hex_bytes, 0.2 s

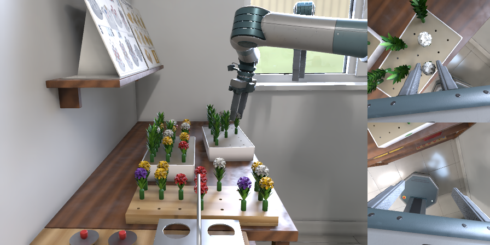R 477 99 1238, 0 100 0, 50 0 86, 128. L 222 268 1241, -15 98 14, 70 0 72, 41. Base. Camera 401, 0 23 97, 100 1 0

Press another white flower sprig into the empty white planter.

8008008008008008000008007FD7E9800800800AD3800800800
